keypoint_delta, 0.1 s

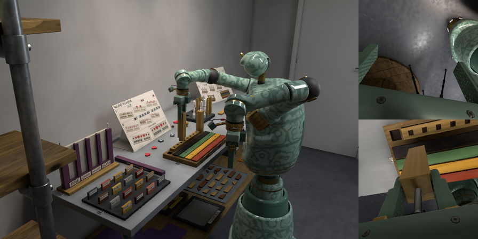R 18 592 1658, 0 100 0, 49 0 87, 36. L 207 565 1095, 0 100 0, 25 0 97, 110. Base. Camera 839, 0 35 94, 100 0 0

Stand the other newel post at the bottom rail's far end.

R501499501504500509494501491 L501499501499501500499500500 B513529480
